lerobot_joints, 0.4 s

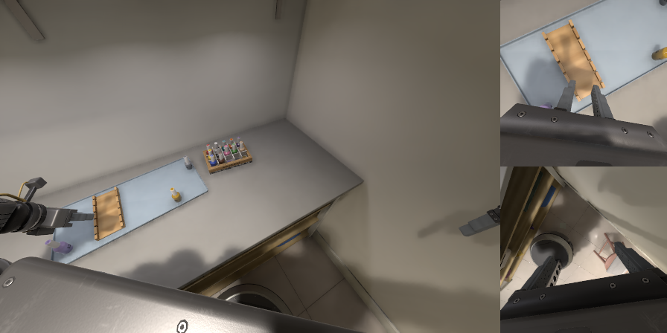R joints -15 116 12 120 -73 19 129, 364 -518 229, 0 0 -100, 0 -100 0, 110. L joints 80 118 -96 130 -50 -12 -78, 272 583 112, 44 3 -90, 8 -100 0, 31. Torso joints 721. Base. Head 10 48. Camera 128 14 615, 66 12 -74, 17 -98 0
{"right_j1.pos": -14.8, "right_j2.pos": 116.1, "right_j3.pos": 11.6, "right_j4.pos": 120.0, "right_j5.pos": -72.9, "right_j6.pos": 19.3, "right_j7.pos": 129.0, "right_grip.pos": 100, "left_j1.pos": 79.8, "left_j2.pos": 117.6, "left_j3.pos": -95.6, "left_j4.pos": 130.0, "left_j5.pos": -50.0, "left_j6.pos": -12.1, "left_j7.pos": -77.9, "left_grip.pos": 28, "t1.pos": 720.7, "forward.pos": 0.0, "left.pos": 0.0, "turn_left.pos": 0.0, "pan.pos": 10.0, "tilt.pos": 47.8}

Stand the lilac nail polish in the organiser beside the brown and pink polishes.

{"right_j1.pos": -14.8, "right_j2.pos": 116.2, "right_j3.pos": 11.6, "right_j4.pos": 119.9, "right_j5.pos": -73.0, "right_j6.pos": 19.4, "right_j7.pos": 129.0, "right_grip.pos": 100, "left_j1.pos": 81.3, "left_j2.pos": 128.5, "left_j3.pos": -99.5, "left_j4.pos": 122.8, "left_j5.pos": -47.2, "left_j6.pos": -5.6, "left_j7.pos": -88.0, "left_grip.pos": 28, "t1.pos": 719.7, "forward.pos": 0.1, "left.pos": 0.0, "turn_left.pos": 0.0, "pan.pos": 10.0, "tilt.pos": 47.8}
